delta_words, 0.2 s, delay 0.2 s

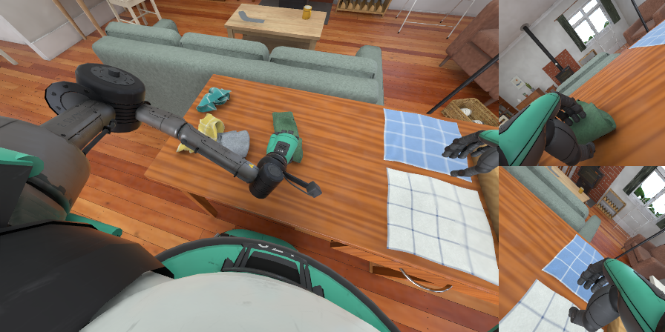R 501 381 202, 0 100 1, 26 -1 97, 40, tips 15 19 124, 21 74 125, 4 74 125, -12 75 121, -28 77 109. L 110 459 293, 18 90 39, -36 43 -83, 44, tips 15 -17 124, 21 -76 126, 4 -76 126, -13 -77 122, -27 -79 109. Base. Head 15 55. Camera 1276, -3 88 47, 100 3 0

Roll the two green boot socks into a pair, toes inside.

R close 1t500500500i500500500r500500500l500500500 L right 1 down 11 away 2 tipaway 1 tipright 1 close 1t500500500i500502500m500501500r500502500l500502500 B500500500
